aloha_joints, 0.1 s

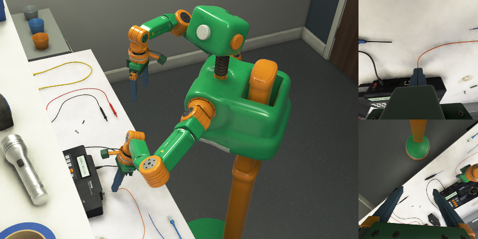R joints 125 -3 -94 69 -56 97 -107, 327 39 270, 0 0 -100, 0 100 0, 80. L joints 46 79 -72 132 -133 80 99, 310 298 32, 26 23 -94, -65 76 1, 0. Torso joints 781. Camera -226 1249 1353, 23 -70 -68, -94 -35 4
[0.806, 1.375, -1.250, 2.311, -2.326, 1.403, 1.728, 0.00, 2.174, -0.057, -1.633, 1.199, -0.973, 1.697, -1.866, 1.00, 0.781]

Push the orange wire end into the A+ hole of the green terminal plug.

[0.806, 1.375, -1.250, 2.307, -2.325, 1.400, 1.725, 0.00, 2.174, -0.057, -1.633, 1.199, -0.973, 1.697, -1.865, 1.00, 0.781]
